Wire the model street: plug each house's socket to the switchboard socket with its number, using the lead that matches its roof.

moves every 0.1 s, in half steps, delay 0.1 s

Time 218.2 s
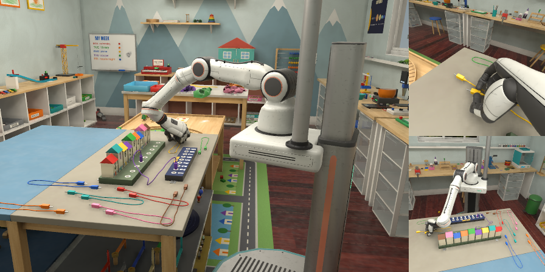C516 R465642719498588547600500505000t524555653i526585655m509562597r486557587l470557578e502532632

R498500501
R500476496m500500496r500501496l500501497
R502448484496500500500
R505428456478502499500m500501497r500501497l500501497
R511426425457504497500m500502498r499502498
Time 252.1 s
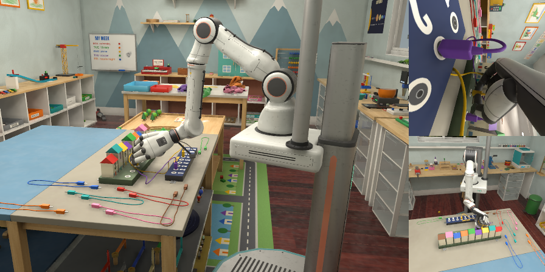C516 R428631604424558531455488412000t521554653i525581658m509564589r485561580l469559572e505492609

hold
hold
hold
R499502503
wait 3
R501506502500498500500t508527484
R501508502t506519490i505479486m500499504r500499502l501499502
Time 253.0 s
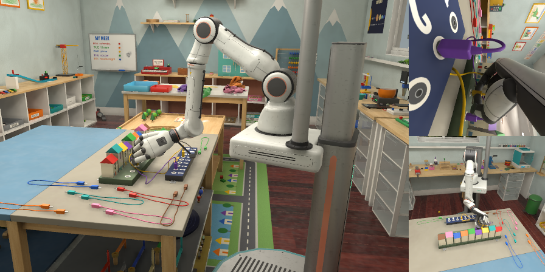C516 R428631603424558531455488411000t521554653i525581658m509564589r485561580l469559572e505492609

Rt504503498i501495495m500497510r500498505l501497507
R501508502499502498500t503493501i499505498m499501511r500497512l502495508
R501504502t504491502i500507499m499500512r500498507l501498509
R499496503t503491502i499507500l501499506
R497490503t501496501m500499505r500500503l500501504
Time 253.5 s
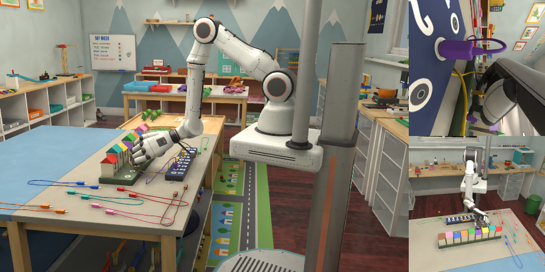C516 R428631604425558531455489412008t525546655i525588656m508562604r486558589l470555583e505492609

R496490506i500501500
Rt499501500i500499501r500500503
R499500503m500500501r500499502
Ri500499500
hold
hold
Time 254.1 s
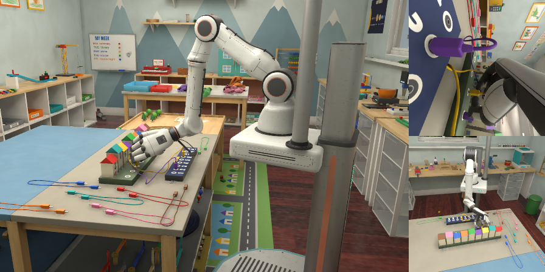C516 R428629604425558531455489412008t524545655i525588657m509562606r486557593l469556585e506491609

R499502503500498500500t500505500i500495500
hold
Ri500495500
R499504503500502500500t500503500i501494500
R499504503500500500500i500500499
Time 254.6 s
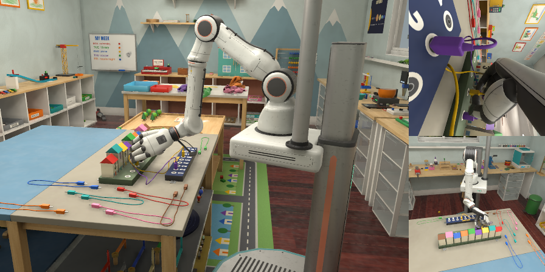C516 R428629604424558531455489411002t524550655i525584657m509562606r486557593l469556585e506491609

R499502503t500503499
Rt501504498i501493497m500500499
R499502503500502500500t502515492i503482491m500500496r500501497l501500497
Rt504524486i506473485m500499495r500500496
Rt504528483i506472482m500500495r500500496l501501496
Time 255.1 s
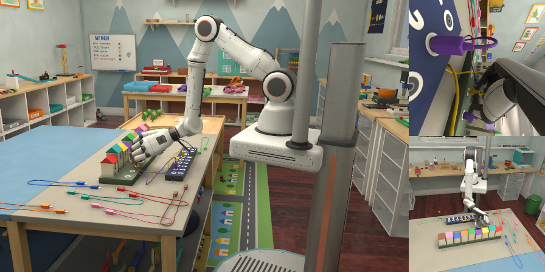C516 R428629604425558531455489412000t525552654i526581656m509562603r486557592l470556583e506491609

Rm500500495r500500496l501501496
Ri506472482m500500495r500500496
Rm500500496r500501496l501501497
R499508503t504528483m500500496r500501496l500501497
R499512503i506471481m500500496r500501496l500501497
